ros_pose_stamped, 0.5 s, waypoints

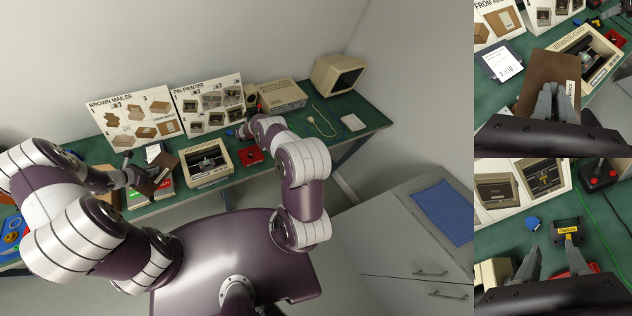R 623 -171 968, 58 -1 -81, -3 -100 -1, 44. L 435 275 1056, 52 -45 -72, -65 -76 1, 13. Base. Camera 10 -13 1734, 51 -11 -85, -21 -98 0
right_pose: {position: {x: 0.6234, y: -0.1712, z: 0.9678}, orientation: {x: 0.951, y: -0.016, z: 0.307, w: 0.002}}
right_gripper: {position: 0.0443}
left_pose: {position: {x: 0.4347, y: 0.2754, z: 1.0556}, orientation: {x: 0.872, y: -0.318, z: 0.348, w: 0.133}}
left_gripper: {position: 0.0128}
base: {forward: 0.0000, left: 0.0000, turn_left: 0.000}

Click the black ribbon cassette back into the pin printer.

right_pose: {position: {x: 0.6453, y: -0.2119, z: 0.9304}, orientation: {x: 0.941, y: -0.038, z: 0.336, w: 0.009}}
left_pose: {position: {x: 0.4347, y: 0.2750, z: 1.0558}, orientation: {x: 0.872, y: -0.318, z: 0.348, w: 0.133}}
left_gripper: {position: 0.0000}
base: {forward: 0.0001, left: -0.0001, turn_left: 0.000}
